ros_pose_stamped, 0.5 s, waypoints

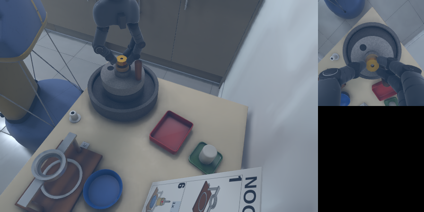R 605 -394 176, -1 0 -100, 92 39 -1, 22, tips 0 -22 176, 15 22 178, -15 23 178. Camera 678 -870 577, 7 60 -80, 100 -2 8
pose: {position: {x: 0.6048, y: -0.3936, z: 0.1758}, orientation: {x: -0.552, y: -0.834, z: 0.001, w: 0.004}}
gripper: {position: 0.0224}
thumb: {thumb_x: 0.0000, thumb_y: -0.0222, thumb_z: 0.1757}
index: {index_x: 0.0152, index_y: 0.0224, index_z: 0.1780}
middle: {middle_x: -0.0152, middle_y: 0.0230, middle_z: 0.1780}

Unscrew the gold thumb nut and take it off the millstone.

pose: {position: {x: 0.6063, y: -0.3951, z: 0.1762}, orientation: {x: -0.228, y: -0.974, z: 0.002, w: 0.005}}
gripper: {position: 0.0066}
thumb: {thumb_x: 0.0000, thumb_y: -0.0147, thumb_z: 0.1730}
index: {index_x: 0.0152, index_y: 0.0147, index_z: 0.1751}
middle: {middle_x: -0.0152, middle_y: 0.0159, middle_z: 0.1756}
